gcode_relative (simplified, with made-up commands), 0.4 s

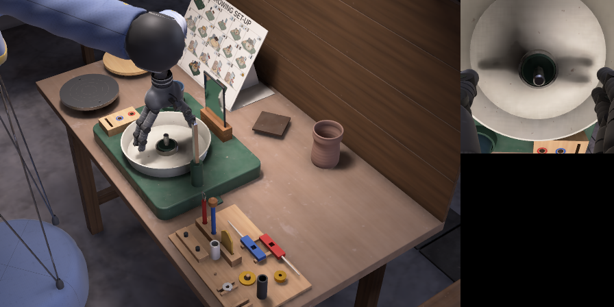R 505 -399 878, -1 0 -100, -100 0 1, 152, tips 0 -91 177, 15 89 178, -15 90 179. Base. Camera -169 -1779 2106, 41 63 -65, 84 -55 0

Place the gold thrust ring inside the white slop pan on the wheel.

G91 G1 X-15.4 Y-6.2 Z18.7 A-0.1 B-0.1 C-7.2 S135.4
M100 (thumb) 0.0 12.3 -1.0
M100 (index) 0.0 -12.9 -0.8
M100 (middle) 0.0 -12.4 -0.8
